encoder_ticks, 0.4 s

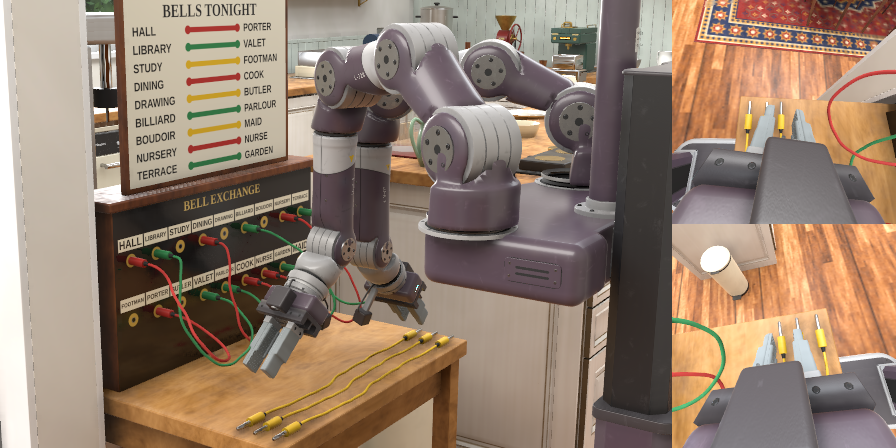R joints -21 63 28 89 110 -45 0, 378 -228 54, 1 -71 -70, -100 -1 -1, 27. L joints -22 48 42 86 109 -47 -5, 381 223 92, 8 71 -70, 99 -12 -1, 27. Torso joints 825. Base. Camera -532 1380 646, 55 -81 -22, -83 -56 1
1810,2766,2365,3059,3299,1531,2053,27,1792,2600,2529,3029,3288,1516,1991,27,825,0,0,2048

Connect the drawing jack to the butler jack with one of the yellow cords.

1810,2762,2366,3062,3297,1535,2055,27,1810,2691,2502,2958,3356,1515,1989,27,825,0,0,2048
